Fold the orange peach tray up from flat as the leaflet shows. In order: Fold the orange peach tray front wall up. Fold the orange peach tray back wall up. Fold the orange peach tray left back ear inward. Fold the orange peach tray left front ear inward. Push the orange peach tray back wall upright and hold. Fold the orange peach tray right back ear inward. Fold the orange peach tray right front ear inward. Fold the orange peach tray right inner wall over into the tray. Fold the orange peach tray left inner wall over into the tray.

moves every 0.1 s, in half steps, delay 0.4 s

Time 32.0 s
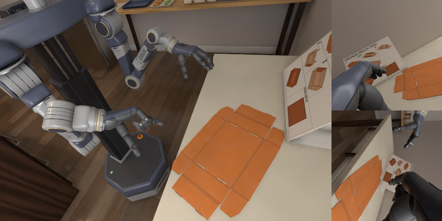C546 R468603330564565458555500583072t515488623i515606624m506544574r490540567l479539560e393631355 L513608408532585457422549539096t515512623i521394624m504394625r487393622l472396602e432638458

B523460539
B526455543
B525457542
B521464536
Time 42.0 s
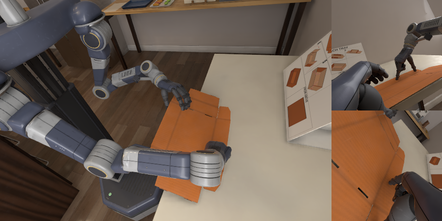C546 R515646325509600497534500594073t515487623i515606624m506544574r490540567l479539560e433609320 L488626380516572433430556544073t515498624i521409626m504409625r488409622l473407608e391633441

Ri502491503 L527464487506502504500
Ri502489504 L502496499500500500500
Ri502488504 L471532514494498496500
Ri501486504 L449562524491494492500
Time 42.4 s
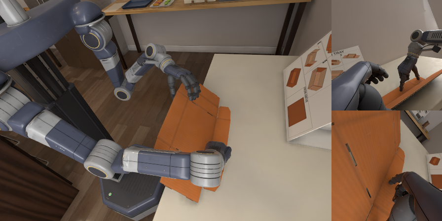C546 R515646325509600497533500594073t516487622i516607623m506544574r490540567l479539560e433609320 L497610376508578438429548551073t515498624i521409626m504409625r488409622l473407608e419638437

Rt503506501 L446580523489494491500t499499500
Ri501486503 L454588520488494489500
Rt504505500i502487503 L465594516489494491500
R494518502 L477596512489494493500t499499500
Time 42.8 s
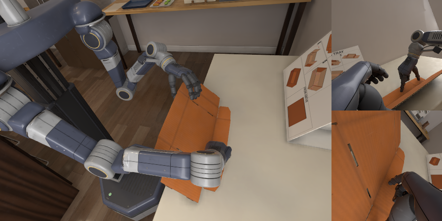C546 R515646325509600497533499594073t516487622i516605624m506544574r490540567l479539560e433609320 L495612377509577437428549550073t516497624i521409626m504409625r488409622l473407608e422638436

R498506501 L488588508491494492500e447478499
R499494498t503508502i502486503 L496574506496496493500
R497484499t501506502i501487503 L497558503496498495500t501500500
R492478501497500497500t497503502i500489502 L496544501496498495500
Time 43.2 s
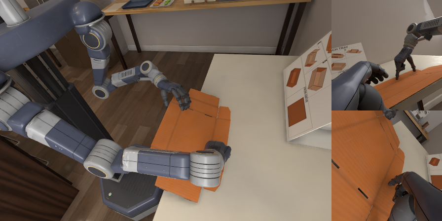C546 R515646326510600498533499594070t516488622i515603624m506544574r490540567l479539560e433609320 L486632380517570431430558542073t515497624i521409626m504409625r488409622l473407608e390633441

R481474506493502486500i499494501 L496522501
R471476514490504476500t497503500i499502499 L496506501
R462486526490502476500t499510501i499504499m500500499r500500499l500500499 L496498501500500500500
R460498537492500477500t499503500i499508498m500499500l500501500 L498498501
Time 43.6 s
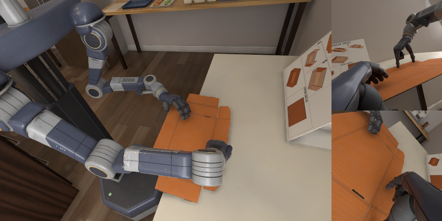C546 R515643325509600498533499594057t519495624i517590628m506544574r490540567l479539560e434608320 L486647381522566429431563537072t515497624i521409626m504409625r488409622l473407608e382630441

R458504550492500477500t499502500i499504498m500499500
R456506557490500478500t500502499m500500501
R460508550490500478500i500498499
R466510537493500479500t500504500i500496500l500499500
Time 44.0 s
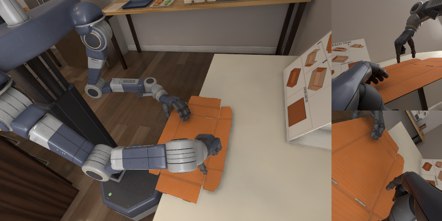C546 R509639329525596491535500594051t515501625i516590627m506544574r490540566l479539559e425619322 L485649382523566428432563536072t515497624i521409626m504409625r488409622l473407608e382629440

R474518524495498485500t500504500i500495500
R484528510497500491500t500508500i500493500m500500499
R492532503t501518499i501484499m500500497r500501498l500500498
R496530501t500506500i500494500m500500499r500501500l501500500
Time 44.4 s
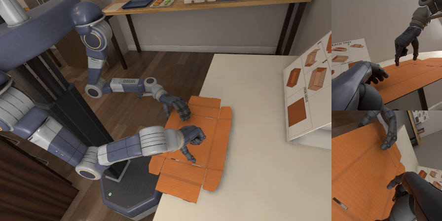C546 R501641340541590484535500594049t515503624i515591625m506543575r490540566l479540560e410630329 L486649382523566428432563536072t515497624i521409626m504409625r488409622l473407608e382629440

R496522499t501495500i500504500m500500501r500500501
R497522497t503492500i501506500l500500501
Rt504490501i502507501
R499520498t506491501i503507501
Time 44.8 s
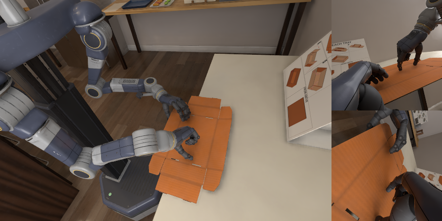C546 R498645342548586483535499594034t513513624i514582625m506544573r490540565l478539559e401634332 L485649382523566428432563536072t515497624i521409626m504409625r488409622l473407608e382630440

Rt507492501i503508501
Ri504508500
Rt508494500i504509500 L503492501
Ri504509500 L505476502
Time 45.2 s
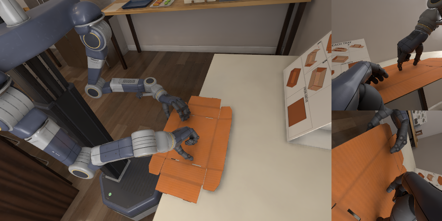C546 R498645342548586483535499594038t511510624i513582625m506544574r490540566l479539560e400634332 L485649382523566428432564536072t515497624i521409626m504409625r488409622l473407608e382630440

R498522501499498504500t509495499i504510500 L506454500
L511434496
Ri503510500 L522426490503502501500
Rt509496500 L538438483506506506500
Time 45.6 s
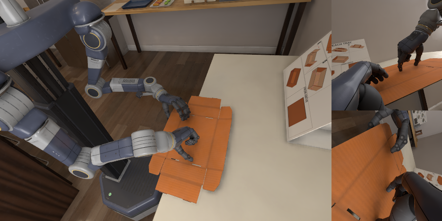C546 R498645341549586483535499594042t512507625i514584625m506544574r490540566l478539560e400634332 L486648382523566428432564536072t515497624i521409626m504409625r488409622l473407608e382630440

L551458476510506511500t500497501
Rt507499501i503505500 L559478474512506511500t500495501
Rt503509500i501493500m500500499r500500499l501500499 L556494472514506510500t500493501
Rt502518500i501483500m500500497r500500497l501500497 L549508475514506510500t500491501
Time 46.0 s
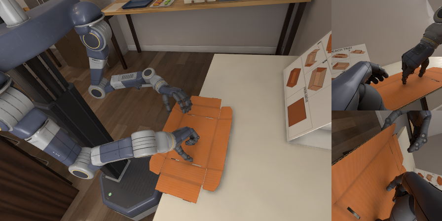C546 R498645341549585483534499594044t513506624i515587626m506544574r490540566l478539560e400634332 L489634380522567429432562538076t515500624i521409626m504409625r488409622l473407608e386632441

Rt504528497i503472498 L540518480511506509500t500490501
Rt505527497m500500497r500500497l501500497 L530524483509506508500t500490501
Rt505511499i504483498m500500497r500500497l501501497 L519520487506504504500t499490500
Rt502494502i502495500m500500497r500500497 L506508494503500501500
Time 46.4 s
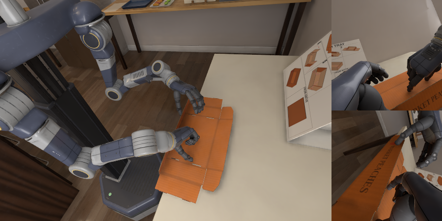C546 R498645342549586482535499594046t512506624i513590625m506544574r490540565l479539559e400634332 L501631375512575435429552547078t515502624i521409626m504409625r488409622l473407608e407638439

Rt502487502i502501500m500500497r500500497l500500498 L490496501499498498500
Rt502485503i502504501m500500497r500501497l500500498 L470482510496498495500t496492500
Rt502485502i501506501m500500497l500501498 L455478517494498496500
Rt503487502i502507501m500501498l500501499 L448486520497498497500t497497500
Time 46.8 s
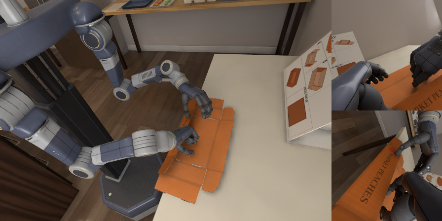C546 R499645342549585484534498594013t514530622i514574625m506544569r490540561l479539555e400634332 L506634373505579439428545553074t518498624i521409626m504409625r488409622l473407608e418638437

Rt503488501m500500501r499501501l500501501 L455482517t499500500
Ri502507501m500500503r500500502l500500502 L476458510t499502501
Rt504492500m500500504r500500503l500499503 L492454503504500505500t501503500
Ri502507500m500500503r500500503l500499503 L499482498515498512500t501504500
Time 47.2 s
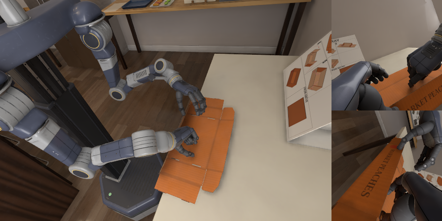C546 R498645342549586484534498594024t511520624i514576625m506544566r490541558l479540553e400634332 L499631375508578437428548550067t514491624i521409626m504409625r488409622l473407608e413638438

Rt504494500m500500503r500500503 L507508496521494518500t502504500
Rl501500502 L520514489524494521500t501503500
Rm500500502r500500502 L532514483524494521500
L542510479524492519500
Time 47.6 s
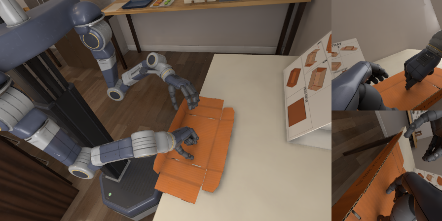C546 R498645342549586484534498594032t511514624i513578625m506544569r490541561l478540555e400634332 L494624377507579440427545551069t514493625i521409626m504409625r488409622l473407608e410638438

Rl500500501 L549508475524492519500
Rm500500501 L555506471525494519500
L559504467525494519500
Rr500499501 L560500467524494519500
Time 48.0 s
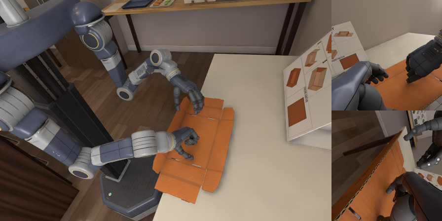C546 R498645342549586483535499594033t511513624i514578624m506544572r490541564l479540557e400634332 L499627375496589455418523553073t515497625i521409626m504409625r488409622l473407608e424638436

L560498467524492519500
L557498468524492519500
L553498469524494519500
L547496471524494519500
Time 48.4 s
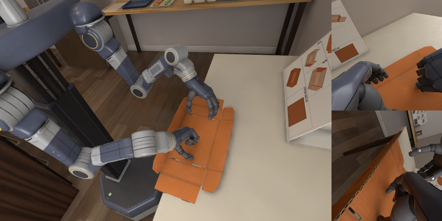C546 R498645342549586483535499594033t511513624i514578624m506544573r490541564l479540558e400634332 L511629369483594472414500551073t515497625i521409626m504409625r488409622l473407608e446632429

L544506474523494518500
L543532477525500517500
L539552478522504516500
L520552491513502508500
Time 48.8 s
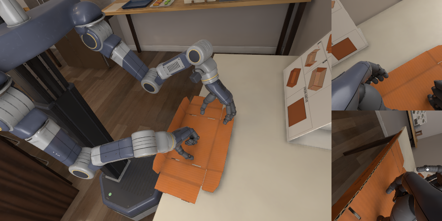C546 R498645342549586483535499594033t511513624i514578624m506544573r490540565l479540558e400634332 L524628363468594488414477545073t515497625i521409626m504409625r488409622l473407608e464619421

L496542501
L482524508
L477504512
L473482513
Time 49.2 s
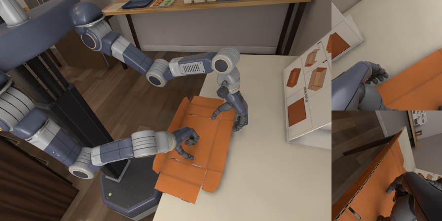C546 R498645342549586483535499594033t511513624i514579624m506544573r490540565l479540558e400634332 L532636359456590504418458539073t515497625i521409626m504409625r488409622l473407608e474605412

L470468512i500502500
L465466514499500496500i500504500
L455474517494498489500
L444484521492498484500i500504500e460552533
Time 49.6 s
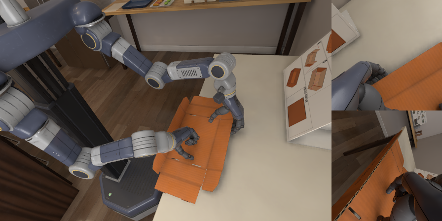C546 R498645342549586483534499594033t511513624i514578624m506544573r490540565l479540558e400634332 L528639360457590504418459539074t515497625i521407626m504408625r488409621l473407608e472608413

L438496523490496478500i500504500m500502500e448558539
L440510523490496476500
L448520520489498474500m500503500
L455530517490498476500
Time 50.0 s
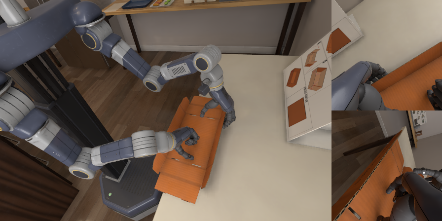C546 R498645342549586483534499594033t511513624i514578624m506544573r490540565l479540558e400634332 L522633363461592502415464539074t515497625i521408625m504408625r488408621l473407608e468614416

L465532514492496482500
L481518506497498491500i500501500m500504500
L497504499i500500501m500507500
L520490491m500509500
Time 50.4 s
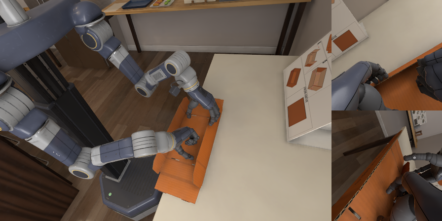C546 R498645342549586483534499594033t511513624i514578624m506544573r490540565l479540558e400634332 L510634367480598493409484538073t515497625i521410625m504408625r488408621l473407608e453628425

L538480483
L550484479i500500499m500506500
L547494482i500499499
L528498490m500501501
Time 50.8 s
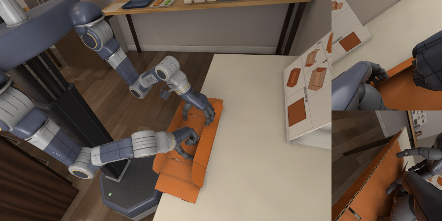C546 R498645342549586483534499594034t511512624i514579624m506544573r490540565l479540558e400634332 L506637368490599489407494537074t515497625i521410626m504407625r488408621l473407608e444633429

Li500499500m500499500
hold
L500500500m500498500
hold
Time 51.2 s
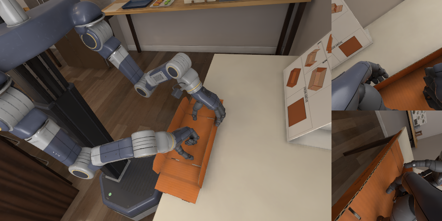C546 R498645342549586483534499594034t511512624i514579624m506544573r490540565l479540558e400634332 L516635365488599490408493538070t515497625i521410625m504413625r488409622l473407608e453628425

Lm500499500
Lm500499500
hold
hold
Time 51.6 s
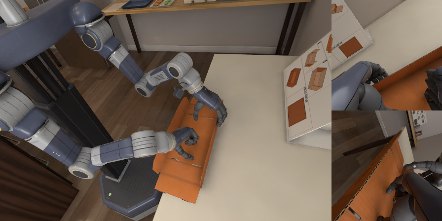C546 R498645342549586483534499594034t511512624i514579624m506544573r490540565l479540558e400634332 L516634364489599490408493538072t515497625i521409625m504411625r488409622l473407608e454627425

hold
L534506524494502500500i500501500r500506500l500505502
L565510548488502502500t501492500i500506500m500502499l500506502
L569512559486502503500t501479499i500512500m500506499
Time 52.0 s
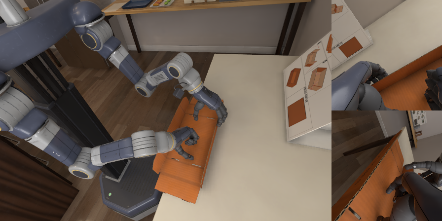C546 R498645342549586483534499594034t511512624i514579624m506544573r490540565l479540558e400634332 L516634364489599490408493538073t515497625i521409625m504409625r488409622l473407608e454627425

L557514561485502501500t501474498i500514500m500508500r500503500l500503500
L544518561485502501500t499500500i500503500m500505501r500504500l500503500
L533520559485500501500t499506500i500502500m500505500r500505500l500504500
L522518552485498501500m500505500r500505500l500504500
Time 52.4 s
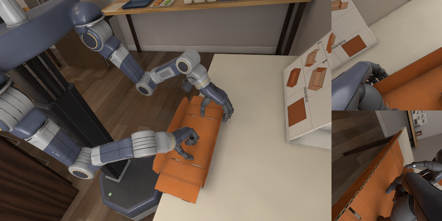C546 R498645342549586483534499594034t511512624i514579624m506544573r490540565l479540558e400634332 L523636369488598486408494539070t515495625i521411625m504410625r488413622l473411609e455627427

L506514542485498501500t500499500i500501500m500499500l500503500
L467496532t501492500i500503500m500499500
L430480524t500498500i500501500m500501500
L419478498t500503500i500499500m500504500
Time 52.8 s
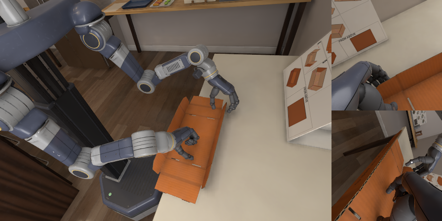C546 R498645342549586483534499594034t511512624i514579624m506544573r490540565l479540558e400634332 L534640384487596474408498540049t515484624i521422625m504419625r488419622l473417610e455628432

L428484468i500499500
L450492439
L475498426i500501500
L501504430
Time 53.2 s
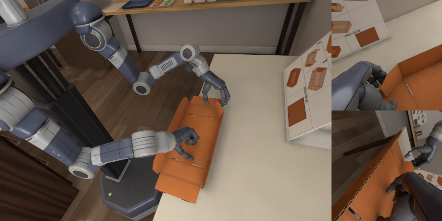C546 R498645342549586483534499594034t511512624i514578624m506544573r490540565l479540558e400634332 L525638390487594469408501539044t515480624i521423625m504420625r488421622l473419610e447632435

L520510440
L522510459
L518508477
L509506490
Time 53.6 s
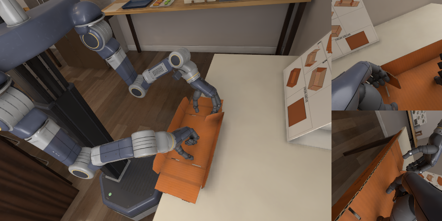C546 R498645342549586483534499594034t511512624i514578624m506544573r490540565l479540558e400634332 L516636376487594469408500540047t515484624i521422625m504422625r488421622l473419610e442634433

L500500500
L485484518
L472466537
L476446555
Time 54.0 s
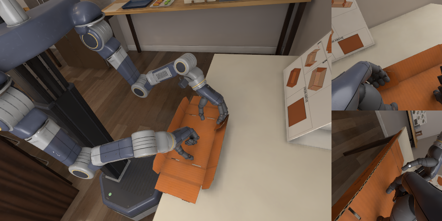C546 R498645342549586483534499594034t511512624i514578624m506544573r490540565l479540558e400634332 L520639369486594469408500540046t515484624i521422625m504423625r488421622l473419610e447632430

L486434564
L483454563499498496500
L476488559496498493500
L459504560495498491500
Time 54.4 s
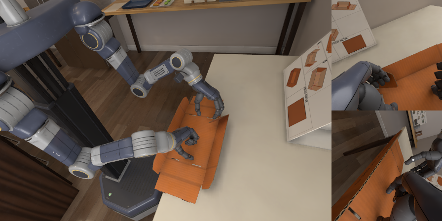C546 R498645342549586483534499594034t511512624i514579624m506544573r490540565l479540558e400634332 L516633374487594469408500539047t515484624i521422625m504422625r488421622l473419610e445632431

L446506565497496491500
L442508560497496491500
L450510553496496493500
L468512536496498493500
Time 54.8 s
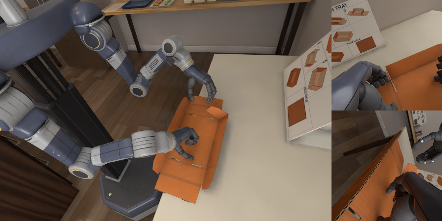C546 R498645342549586483534499594034t511512624i514579624m506544573r490540565l479540558e400634332 L512626388491594466408505538047t515484624i521422625m504422625r488421622l473419610e443633434

L486520520497498491500
L498552507
L512574498
L541540478
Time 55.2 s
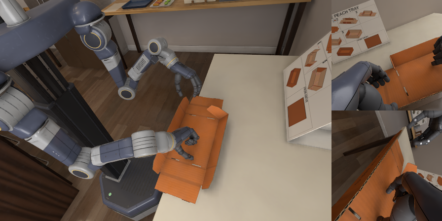C546 R498645342549586483534499594034t511512624i514579624m506544573r490540565l479540558e400634332 L500628400499593463407513534047t515484624i521422625m504422625r488421622l473419610e425638437

L564490457
L553474440
L525480426
L491488425
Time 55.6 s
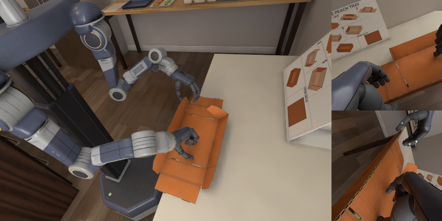C546 R498645342549586483534499594034t511512624i514579624m506544573r490540565l479540558e400634332 L501639400502593462407516534047t515484624i521422625m504422625r488421622l473419610e412638437

L465498434t500499500
L448506452t501498500
L442512473
L453512491
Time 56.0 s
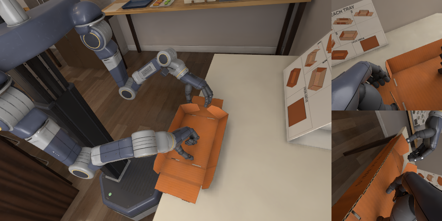C546 R498645342549586483534499594034t511512624i514579624m506544573r490540565l479540558e400634332 L511635387502593462407516534048t515485624i521422625m504422625r488421622l473419610e427638436

L468510500
L484508501
L500500500t500501500
L525484500
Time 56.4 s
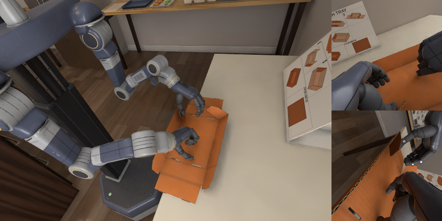C546 R498645342549586483534499594034t511512624i514579624m506544573r490540565l479540558e400634332 L500636377503593462407516534046t515483624i521422625m504422625r488421622l473419610e421638437

L547468501
L545460508
L535458516
L526454521
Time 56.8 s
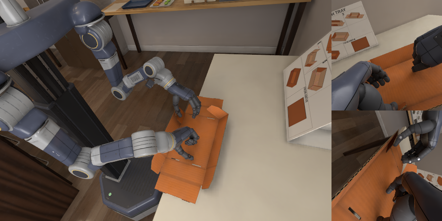C546 R498645342549586483534499594034t511512624i514579624m506544573r490540565l479540558e400634332 L498636377503593462407516534046t515483624i521422625m504422625r488421622l473419610e416638438

L520456523
L511474515
L504492505
hold
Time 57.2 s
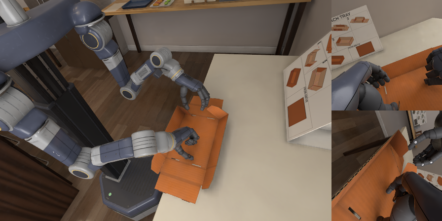C546 R498645342549586483534499594034t511512624i514579624m506544573r490540565l479540558e400634332 L507628380503593462407516534046t515484624i521422625m504422625r488421622l473419610e429637435

hold
hold
hold
hold
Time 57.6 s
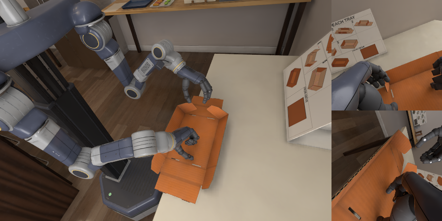C546 R498645342549586483534499594034t511512624i514579624m506544573r490540565l479540558e400634332 L509623382503593462407516534046t515484624i521422625m504422625r488421622l473419610e435636434

L529506462504500505500t500502500i500499500m500499500r500499500l500499500e542486494
L559512425508502510500t500503500i500497500m500497500r500498500l500498500
L563514419510504511500
L553514427510504511500t500503500i500497500m500497500r500497500l500498500
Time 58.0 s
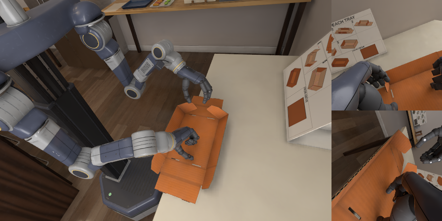C546 R498645342549586483534499594034t511512624i514579624m506544573r490540565l479540558e400634332 L509623382503593462407516534046t515484624i521422625m504422625r488421622l473419610e435636434

L540514438510502511500r500498500
L529514448510502511500t500503500i500498500m500498500r500497500l500498500
L517516458510504511500
L506520468510504509500r500499500
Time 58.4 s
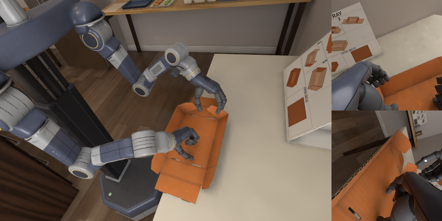C546 R498645342549586483534499594034t511512624i514579624m506544573r490540565l479540558e400634332 L520626368495595468407507537051t515486624i521420625m504420625r488420622l473417610e449631430

L499546477502502499500
L492568488494500487500
L478554503492498482500
L467526514491498480500
